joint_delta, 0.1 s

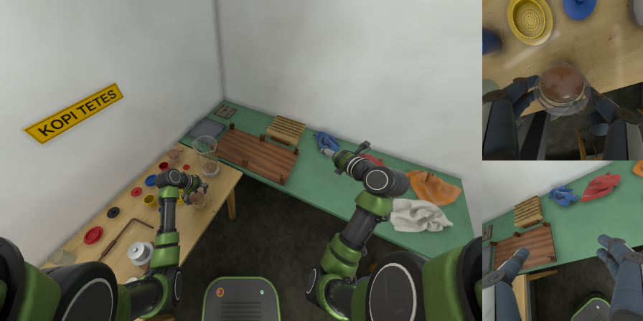R joints 29 3 139 43 -86 109, 527 -365 364, 63 -25 -73, -59 -77 -25, 105, tips 0 -62 146, 12 61 146, -12 61 146. L joints 8 3 102 35 -84 120, 517 218 92, 0 -1 -100, 58 -81 1, 65, tips 0 41 146, 12 -41 147, -12 -40 147. Torso joints 676. Base. Head 0 52. Camera 109 0 896, 62 0 -78, 0 -100 0

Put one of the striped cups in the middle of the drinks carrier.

R500500500500500500501t500500500i500500500m500500500 L515511555499444537485t500492499i500508499m500508499
